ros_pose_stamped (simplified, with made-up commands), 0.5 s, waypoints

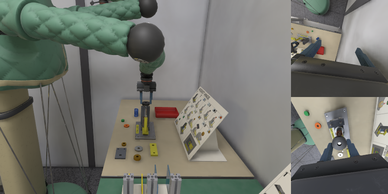R 623 79 195, 1 0 -100, 100 1 1, 45. L 301 578 641, 0 0 -100, 0 100 0, 110. Base. Camera 586 -992 602, 3 94 -33, 100 -2 3
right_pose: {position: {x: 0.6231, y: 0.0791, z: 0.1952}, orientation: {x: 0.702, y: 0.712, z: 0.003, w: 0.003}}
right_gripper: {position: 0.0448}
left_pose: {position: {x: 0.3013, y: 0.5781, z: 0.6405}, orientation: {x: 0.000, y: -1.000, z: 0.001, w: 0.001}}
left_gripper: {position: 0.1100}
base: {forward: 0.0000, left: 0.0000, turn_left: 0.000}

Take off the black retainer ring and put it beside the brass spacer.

right_pose: {position: {x: 0.5561, y: 0.0183, z: 0.2212}, orientation: {x: 0.703, y: 0.711, z: 0.001, w: 0.001}}
right_gripper: {position: 0.0349}
left_pose: {position: {x: 0.3013, y: 0.5773, z: 0.6409}, orientation: {x: 0.000, y: -1.000, z: 0.000, w: 0.001}}
base: {forward: 0.0002, left: -0.0002, turn_left: 0.000}
